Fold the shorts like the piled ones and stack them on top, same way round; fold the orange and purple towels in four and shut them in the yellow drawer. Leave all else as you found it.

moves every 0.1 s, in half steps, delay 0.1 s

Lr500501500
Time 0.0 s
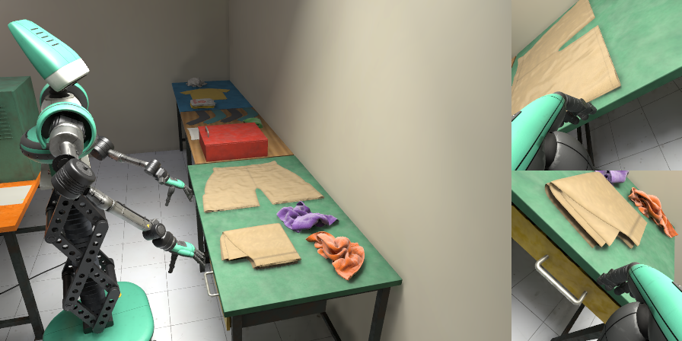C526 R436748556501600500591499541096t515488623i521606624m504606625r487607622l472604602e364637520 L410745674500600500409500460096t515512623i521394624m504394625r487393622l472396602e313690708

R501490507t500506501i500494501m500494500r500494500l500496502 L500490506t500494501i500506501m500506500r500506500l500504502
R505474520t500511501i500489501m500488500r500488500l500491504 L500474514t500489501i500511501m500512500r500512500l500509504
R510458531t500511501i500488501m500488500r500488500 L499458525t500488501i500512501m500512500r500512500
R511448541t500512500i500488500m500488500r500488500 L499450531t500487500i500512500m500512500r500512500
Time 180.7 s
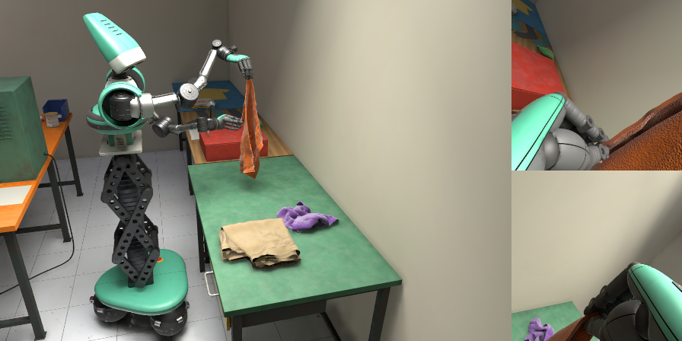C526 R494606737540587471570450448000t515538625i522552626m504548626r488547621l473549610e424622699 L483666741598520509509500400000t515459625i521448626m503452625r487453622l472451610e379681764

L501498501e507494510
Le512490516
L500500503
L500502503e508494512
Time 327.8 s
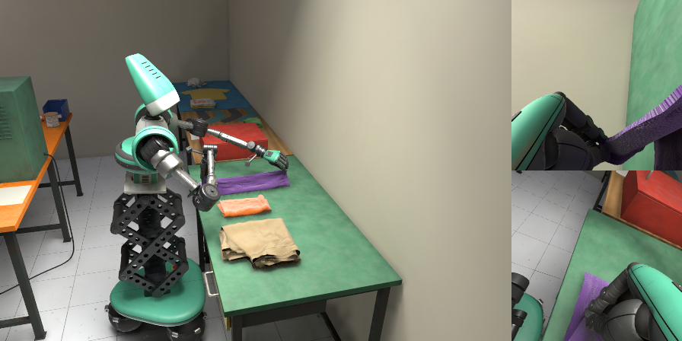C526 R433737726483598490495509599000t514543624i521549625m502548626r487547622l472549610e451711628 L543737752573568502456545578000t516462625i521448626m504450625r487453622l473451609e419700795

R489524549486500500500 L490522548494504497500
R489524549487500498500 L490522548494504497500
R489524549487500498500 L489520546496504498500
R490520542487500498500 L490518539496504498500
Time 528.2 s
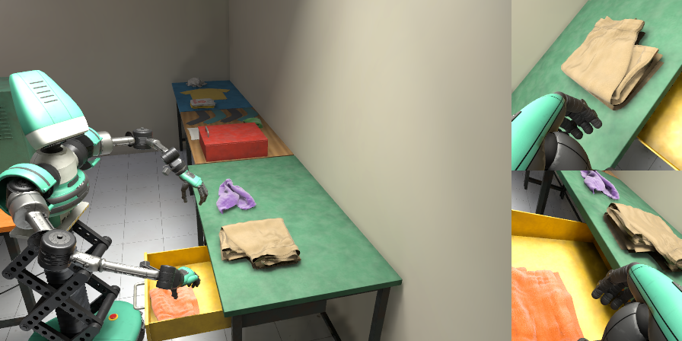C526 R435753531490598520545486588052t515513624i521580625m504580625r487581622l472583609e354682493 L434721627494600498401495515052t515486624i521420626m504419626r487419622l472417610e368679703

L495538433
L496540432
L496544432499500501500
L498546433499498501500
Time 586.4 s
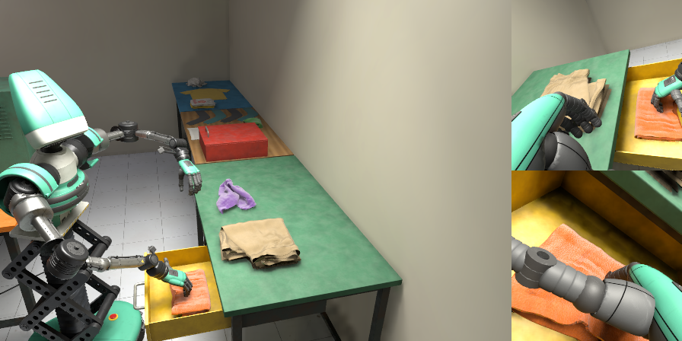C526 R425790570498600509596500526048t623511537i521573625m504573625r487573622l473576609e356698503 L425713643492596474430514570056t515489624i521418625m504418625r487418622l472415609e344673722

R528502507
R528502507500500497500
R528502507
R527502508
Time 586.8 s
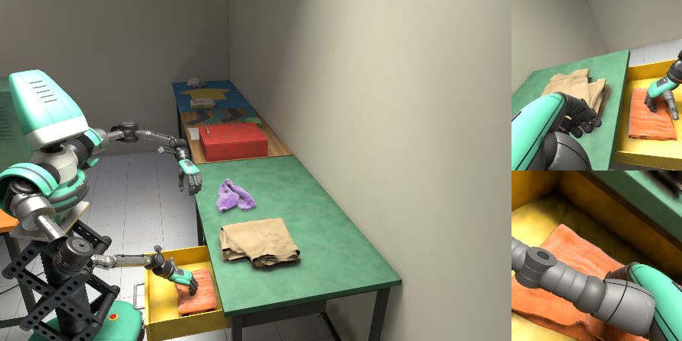C526 R431790572499600508596499526048t623511537i521573625m504573625r487573622l473576609e359698507 L425713643492596474430514570056t515489624i521418625m504418625r487418622l472415609e344673722

R528500507e518494522
R528500507501500499500e518494522
R530502505
R528502507
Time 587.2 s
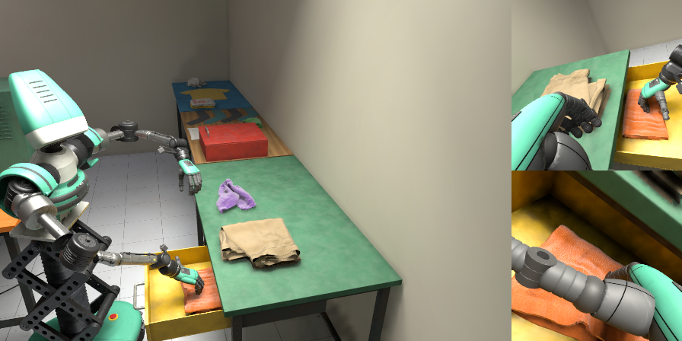C526 R438791573500600509596498526047t623511537i521573625m504573625r487573622l473576609e362697512 L425713643492596474430514570056t515489624i521418625m504418625r487418622l472415609e344673722

R529500508500500497500
R527502508
R521502505
R516500502
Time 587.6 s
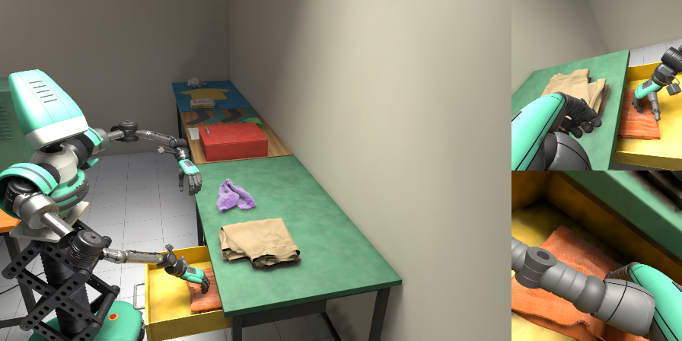C526 R443790575501600509596497526047t623511537i521573625m504573625r487573622l473576609e365697516 L425713643492596474430514570056t515489624i521418625m504418625r487418622l472415609e345673722

R507500502
hold
hold
R496488498
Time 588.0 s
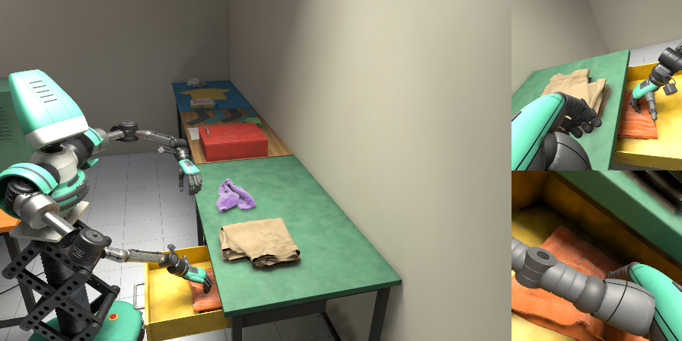C526 R444790575501600509596497526047t623511537i521573625m504573625r487573622l473576609e365697517 L425713643492596474430514570056t515489624i521418625m504418625r487418622l472415609e345673722

R492474497
R492466494
R492466494
R494478497
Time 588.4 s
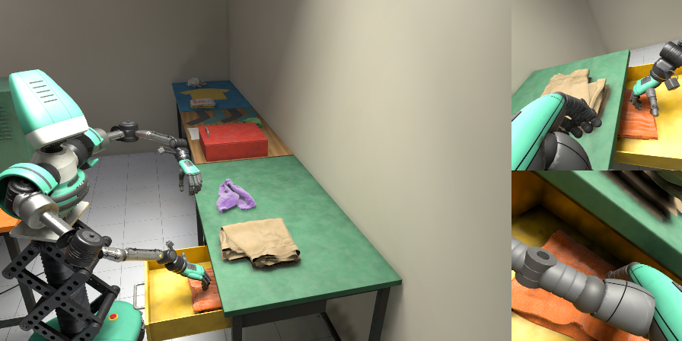C526 R442784574501600509596496526048t623511537i521574625m504574625r487574622l473576609e364694512 L426713643492596473430514570056t515489624i521418625m504418625r487418622l472415609e345673722

R497492500
hold
hold
hold
R489490494500500497500t496494516i500509500m500509500r500509500l500509500
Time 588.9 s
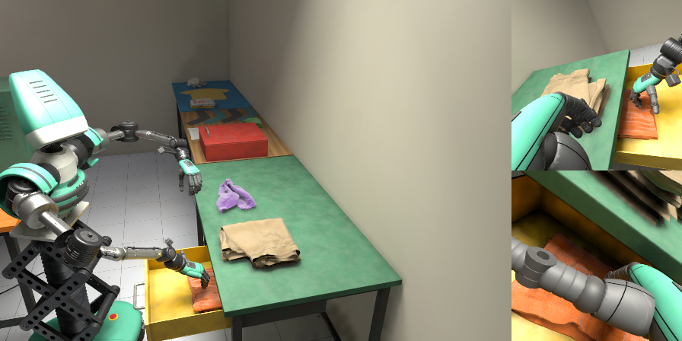C526 R441783574501600509596497526048t623511538i521574625m504574625r487574622l473576609e364694512 L426713643492596474430514570056t515489624i521418625m504418625r487418622l472415609e344673722

R476480487500498497500t480484546
R464472479500496497500t454481567m500507500l500507500
R460464475500494494500t426489566e473478448
R460462472500494494500t410504543
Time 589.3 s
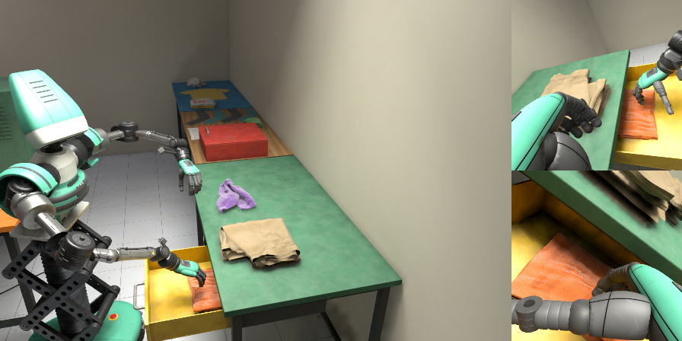C526 R435778570504600509596493529077t580490605i521582625m504582625r487582622l472585609e359691502 L426713643492596473430514570056t515489624i521418625m504418625r487418622l472415609e345674722

R463462472500494494500t435509520
R466462472500494494500t465509504
R467462471502496496500t490509500
R470460471502496496500t498511500
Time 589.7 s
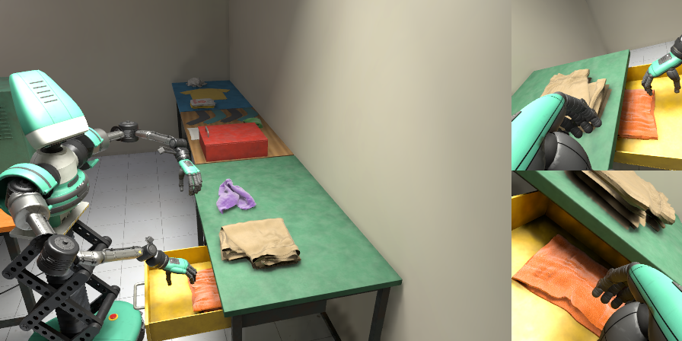C526 R428769564508599510594489532066t515501624i521582625m504582625r487582622l472585609e351687492 L426713643492596473430514570056t515489624i521418625m504418625r487418622l472415609e345674722

R471460469499494496500t500503500i500498500m500499500
R474462469499494496500t501513500i500492500m500496499
R476462468500494497500t500504500i500500501m499500500
R480460467500492497500t500510500i500497500m500499500
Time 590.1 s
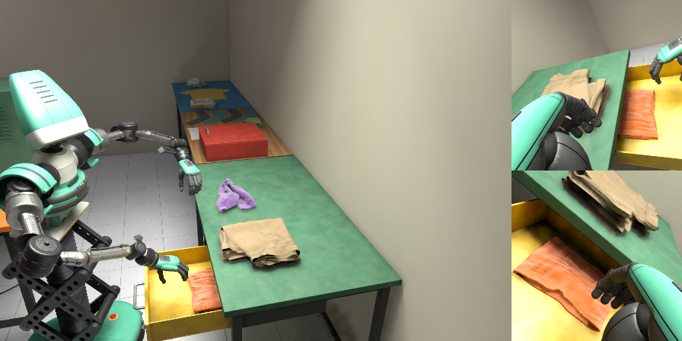C526 R422761557511599510592486536051t516513625i521578625m504580625r487582622l473585609e343681485 L426713643492596473430514570056t515489624i521418625m504418625r487418622l472415609e345674722

R481460465499492496500t499499500i500504500m500502501
R484460463497492497500i500503500
R487458460497492497500e468462481
R490456460497492497500t500498500m500501500e465464481
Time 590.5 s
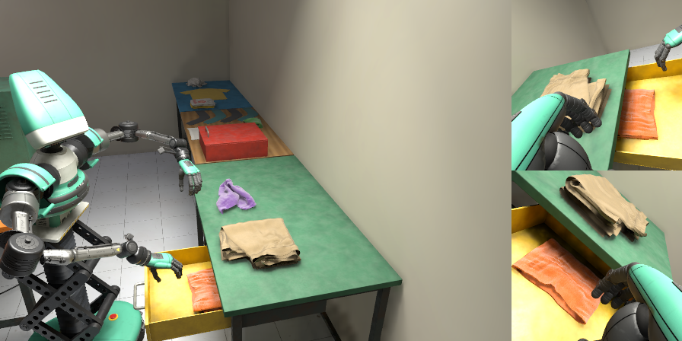C526 R419752549514599509589484542055t515512625i521582626m504582626r487582622l473585609e335674479 L425713643492596473430514570056t515489624i521418625m504418625r487418622l472415609e344674722

R493458460500492497500
R494470467499494499500
R498476477499496499500
R499488490
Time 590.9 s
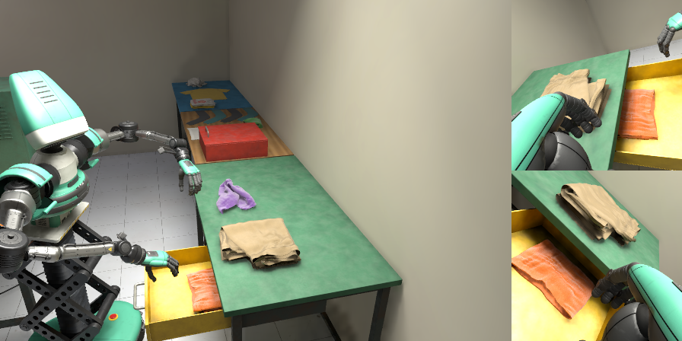C526 R417745542515598508587483546056t515511625i521582626m504582626r487582622l473585609e328670476 L425713643492596474430514570056t515489624i521418625m504418625r487418622l472415609e345674722

R500496497
hold
hold
hold
R504480499500504503500 L501490501503496500500
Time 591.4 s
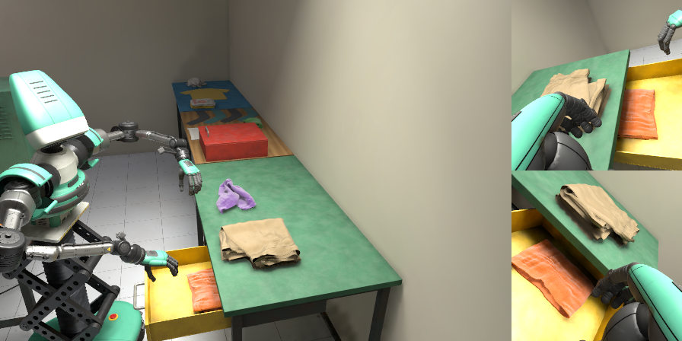C526 R417744542515598508587483546056t515511625i521582626m504582626r487582622l473585609e328670476 L426713643492596474430514570056t515489624i521418625m504418625r487418622l472415609e345674722

R508456500500506506500 L506482503506490500500
R511436503500508508500 L508474503510486502500
R513426502498512510500 L508468503511484503500
R514420503500512511500 L510466505511482503500
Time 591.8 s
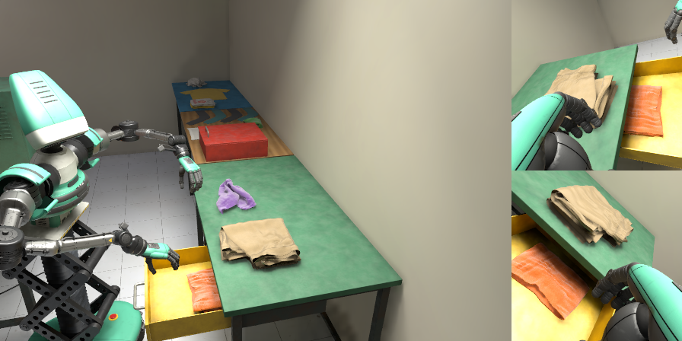C526 R420732542510599507591488541056t515511625i521582626m504583626r487582622l473585609e328667476 L427708644493598479423508564056t515489624i521418625m504418625r487418622l472415609e346672722

R514418503500512511500 L510466505511482503500
R514418503498512513500e521470508 L511466503511482503500
R514420503498512513500e524468511 L511466503511482503500
R514420500500512511500e520470509 L511466503511482503500
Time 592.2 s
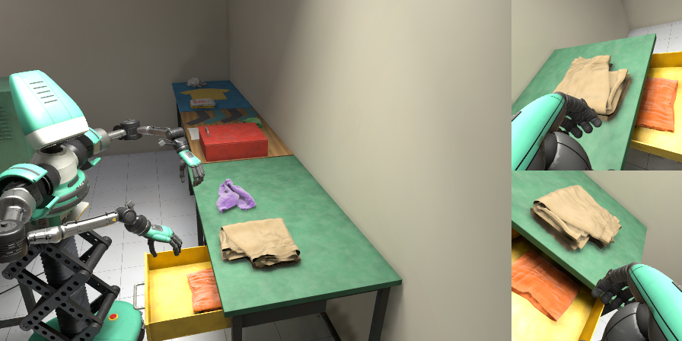C526 R422715542502600506595496532056t515511625i521582626m504583626r487582622l473585609e332661478 L429701645493599486415501553056t515489624i521418625m504418625r487418622l472415609e349670720

R514418500500514511500 L511466503511482503500
R514420500500514511500 L508468503513482505500
R516422502498512510500 L508468503511484503500
R513438502498508510500 L508474503510486502500
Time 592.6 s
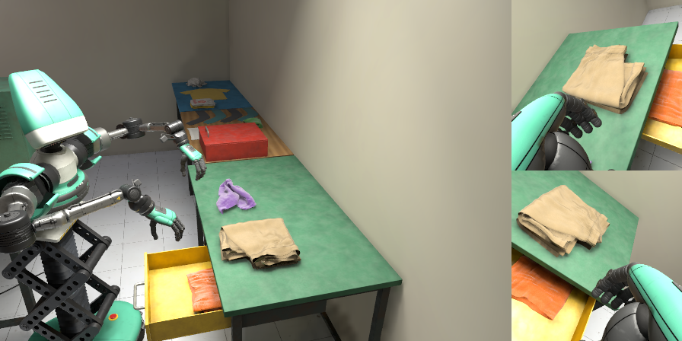C526 R425698542495600506597504522056t515511625i521582626m504583626r487582622l473585609e337655481 L431694646492599493409495541056t515489624i521418625m504418625r487418622l472415609e354667717

R507456502498506507500 L507482502507490502500
R503478500 L503490500
hold
hold
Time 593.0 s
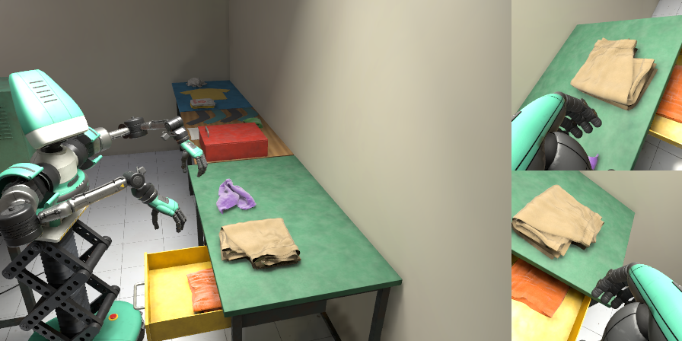C526 R426692542492600505598507520056t515511625i521582626m504583626r487582622l473585609e339653482 L432692647491600496407493537056t515489624i521418625m504418625r487418622l472415609e356666716

hold
B501502501
B505508504
L500500503 B509517508
R504500507 L504502507500500500500 B514526513
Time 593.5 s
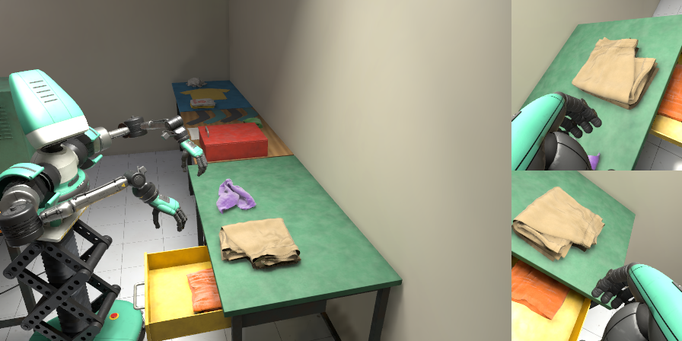C526 R428692546492600506598507521056t515511625i521582626m504583626r487582622l473585609e343653486 L433691650492600496407493536056t515489624i521418625m504418625r487418622l472415609e357666720

B519534517
B523541520
B526547523
B529552526
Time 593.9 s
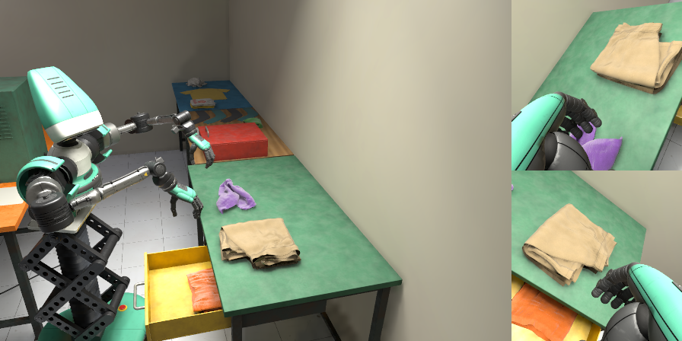C526 R442692571491600505596507527056t515511625i521582626m504583626r487582622l473585609e360653505 L441692676492600496405493530056t515489624i521418625m504418625r487418622l472415609e360666739

B531556528
B532559529
B532561530
B532561530
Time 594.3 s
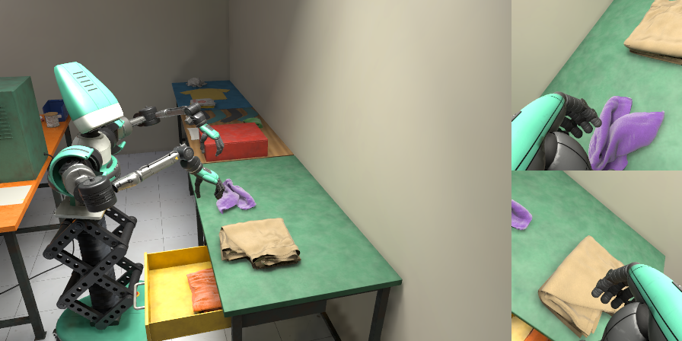C526 R459692608491600504593507535056t515511625i521582626m504583626r487582622l473585609e383653535 L449692712492600495403493522056t515489624i521418625m504418625r487418622l472415609e363666769

B532559529
B531556527
B528552525
B525546523
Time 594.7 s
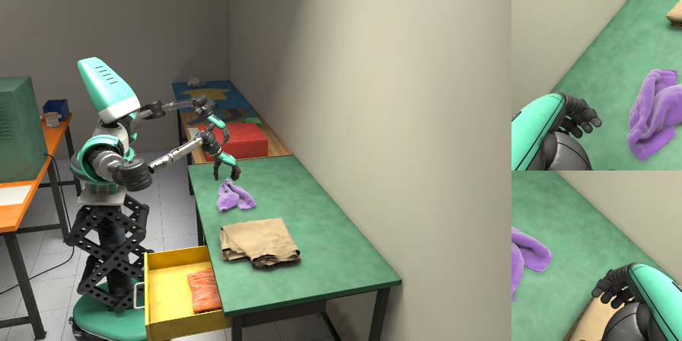C526 R472692646491600503590507542056t515511625i521582626m504583626r487582622l473585609e402653566 L454692749492600494401493514056t515489624i521418625m504418625r487418622l472415609e363666797

B522539520
B518532516
B513524512
B509516508
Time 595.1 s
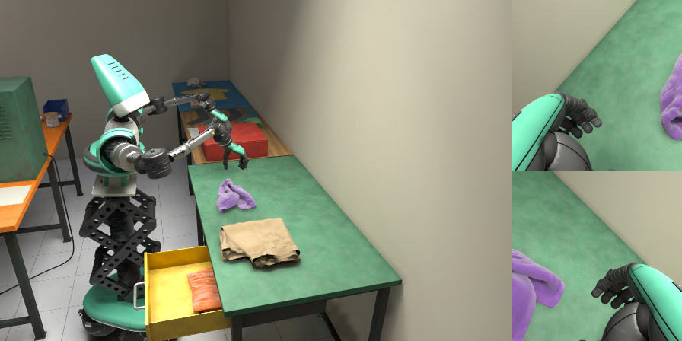C526 R478692669490600502588507547056t515511625i521582626m504583626r487582622l473585609e413653586 L455692771493600494401493509056t515489624i521418625m504418625r487418622l472415609e362666814

hold
hold
hold
hold
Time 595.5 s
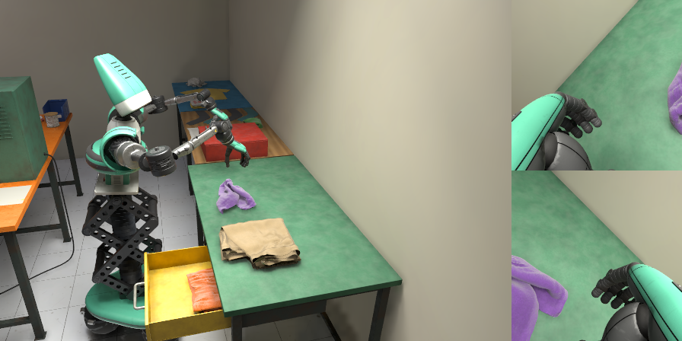C526 R479692670491600503588507547056t515511625i521582626m504583626r487582622l473585609e414653588 L455692772493600494401493508056t515489624i521418625m504418625r487418622l472415609e362666816

hold
hold
B502500500
B507499500
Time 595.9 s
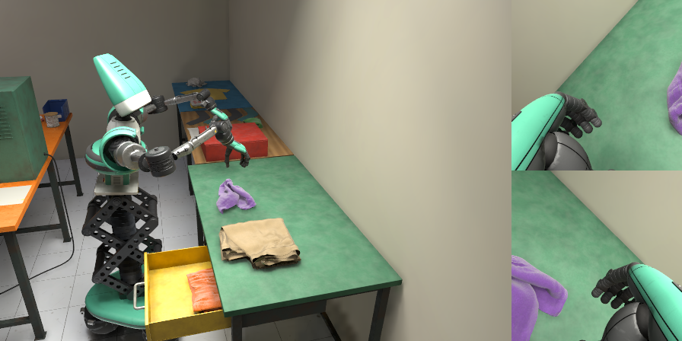C526 R479692671491600502588507548056t515511625i521582626m504583626r487582622l473585609e414653588 L455692773493600494401493508056t515489624i521418625m504418625r487418622l472415609e362666816

B515497500
B523496501
B529495501
B533494501
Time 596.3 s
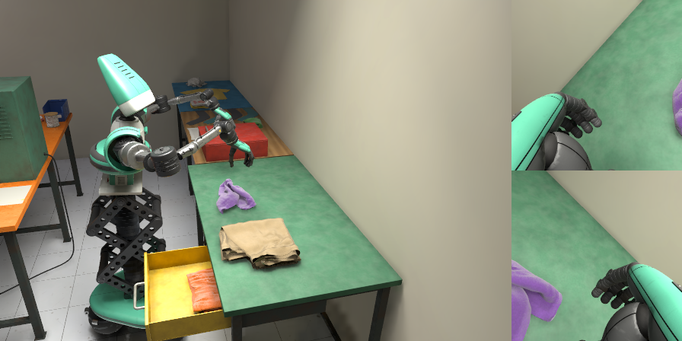C526 R490692672491600503588507548056t515511625i521582626m504583626r487582622l473585609e423653589 L465692773493600494401493508056t515489624i521418625m504418625r487418622l472415609e370666817

B535494501
B534495501
B531495501
B527495500
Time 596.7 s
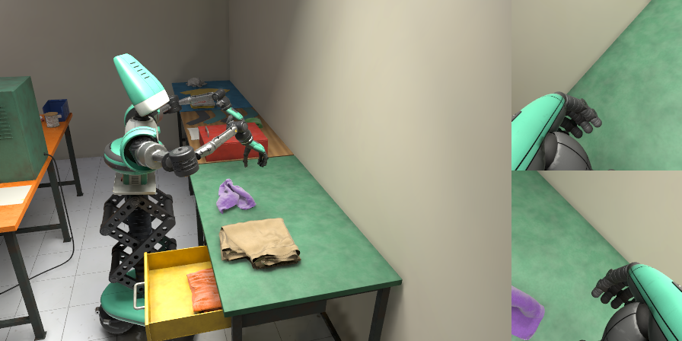C526 R503692673490600502587507548056t515511625i521582626m504583626r487582622l473585609e438653590 L478692775493600494401493508056t515489624i521418625m504418625r487418622l472415609e385666818

B521497500
B513498500
hold
hold
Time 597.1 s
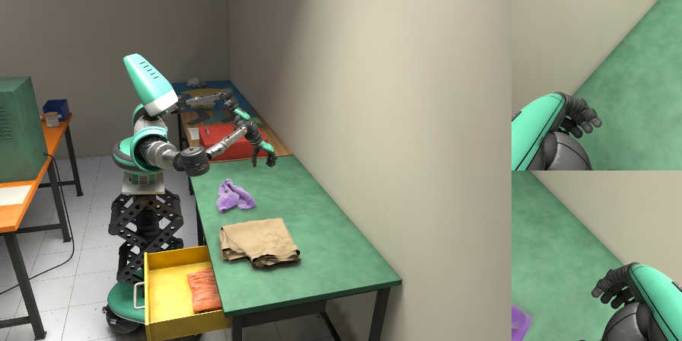C526 R510692673490599502587507548056t515511625i521582626m504583626r487582622l473585609e445653590 L485692775492600494401493508056t515489624i521418625m504418625r487418622l472415609e391666818

hold
hold
hold
R500506500500508500500t500501500i500499500m500498500r500499500l500499500
